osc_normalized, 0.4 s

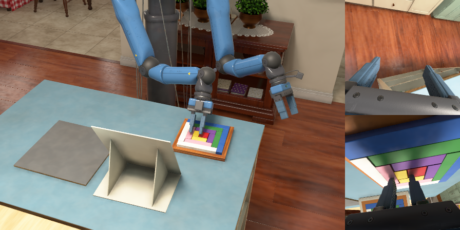R 573 27 46, 55 -28 -79, 45 89 0, 29. L 599 402 106, 60 22 -77, 62 -74 27, 94. Base. Camera 1862 -331 1031, -81 16 -56, 18 98 2

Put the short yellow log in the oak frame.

[0.001, 0.000, 0.048, 0.000, 0.000, 0.000, 0.25, 0.000, 0.000, 0.000, 0.000, 0.000, 0.000, -1.00, 0.000, 0.000, 0.000]
